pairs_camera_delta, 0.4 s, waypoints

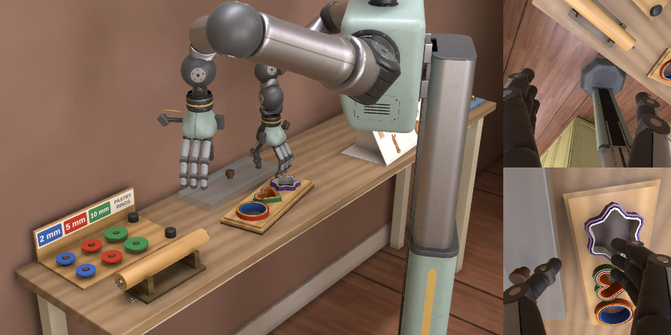R 59 -1 2280, 0 90 43, 84 23 -49, 65, tips 0 -44 145, 23 39 147, 0 40 147, -23 39 147. L -113 1 1664, 0 90 43, 19 -42 89, 126, tips 0 76 145, 23 -74 147, 0 -74 147, -23 -74 147. Base. Camera 1879, 0 -90 -43

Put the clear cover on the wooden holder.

R: position x=-90 y=-21 z=+11 rotation rx=-0.2 ry=+3.9 rz=+1.7 grip=-10 thumb thumb_x=+0 thumb_y=+6 thumb_z=+0 index index_x=+0 index_y=-7 index_z=+0 middle middle_x=+0 middle_y=-8 middle_z=+0 ring ring_x=+0 ring_y=-7 ring_z=+0 | L: position x=+0 y=+0 z=+0 rotation rx=+0.0 ry=+0.0 rz=+0.0 | base forward=+0 left=+0 turn_left=+0.0
